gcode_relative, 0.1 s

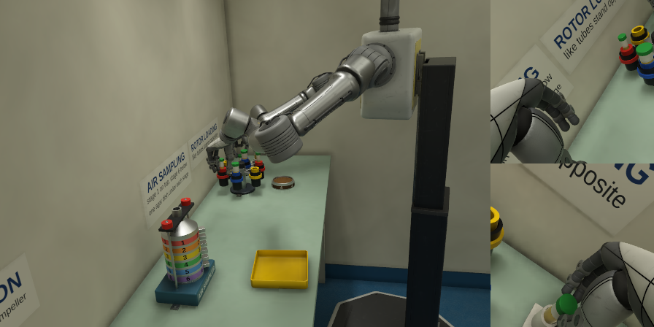R 789 -235 927, 0 0 -100, 98 21 0, 23, tips 15 30 134, 26 70 136, 7 69 136, -11 44 71. L 600 277 1052, 0 0 -100, -96 28 0, 49, tips 13 -18 134, 25 -83 135, 7 -84 136, -11 -43 71. Base. Camera -153 1537 1589, 43 -84 -33, -90 -44 -8

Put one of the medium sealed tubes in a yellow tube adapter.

T1 G91 G1 X0.0 Y0.0 Z0.0 A0.0 B0.0 C0.0 S7.0
T1 M100 (thumb) 1.0 6.9 -2.9
T1 M100 (index) -1.2 -3.5 -2.0
T1 M100 (middle) 0.0 -2.6 -2.0
T1 M100 (ring) 0.0 0.2 -2.4
T2 G91 G1 X0.0 Y0.0 Z0.0 A0.0 B0.0 C0.0 S49.1
